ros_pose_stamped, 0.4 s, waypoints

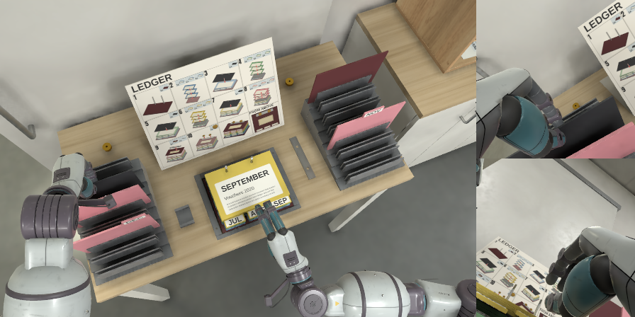R 750 -27 103, 95 0 -32, 32 2 95, 13, tips 21 41 153, 34 74 155, 9 74 154. L 942 364 230, 8 0 -100, -100 0 -8, 0, tips 22 -48 153, 31 -65 153, 6 -66 153. Base. Camera 539 124 1114, 35 -13 -93, -36 -93 -1
right_pose: {position: {x: 0.7503, y: -0.0266, z: 0.1028}, orientation: {x: 0.567, y: 0.580, z: 0.408, w: 0.419}}
right_gripper: {position: 0.0128}
right_thumb: {thumb_x: 0.0215, thumb_y: 0.0411, thumb_z: 0.1532}
right_index: {index_x: 0.0338, index_y: 0.0743, index_z: 0.1547}
right_middle: {middle_x: 0.0090, middle_y: 0.0743, middle_z: 0.1544}
left_pose: {position: {x: 0.9420, y: 0.3641, z: 0.2301}, orientation: {x: -0.706, y: 0.707, z: -0.028, w: 0.027}}
left_gripper: {position: 0.0000}
left_thumb: {thumb_x: 0.0224, thumb_y: -0.0482, thumb_z: 0.1529}
left_index: {index_x: 0.0307, index_y: -0.0653, index_z: 0.1532}
left_middle: {middle_x: 0.0057, middle_y: -0.0660, middle_z: 0.1529}
base: {forward: 0.0000, left: 0.0000, turn_left: 0.000}

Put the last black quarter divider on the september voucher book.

right_pose: {position: {x: 0.7431, y: -0.0617, z: 0.1485}, orientation: {x: 0.627, y: 0.628, z: 0.321, w: 0.331}}
right_gripper: {position: 0.0135}
right_thumb: {thumb_x: 0.0213, thumb_y: 0.0413, thumb_z: 0.1532}
right_index: {index_x: 0.0327, index_y: 0.0743, index_z: 0.1547}
right_middle: {middle_x: 0.0080, middle_y: 0.0739, middle_z: 0.1546}
left_pose: {position: {x: 0.9416, y: 0.3060, z: 0.2818}, orientation: {x: -0.706, y: 0.707, z: -0.027, w: 0.028}}
left_thumb: {thumb_x: 0.0258, thumb_y: -0.0745, thumb_z: 0.1417}
left_index: {index_x: 0.0286, index_y: -0.0484, index_z: 0.1455}
left_middle: {middle_x: 0.0063, middle_y: -0.0580, middle_z: 0.1487}
base: {forward: -0.0001, left: -0.0002, turn_left: 0.000}
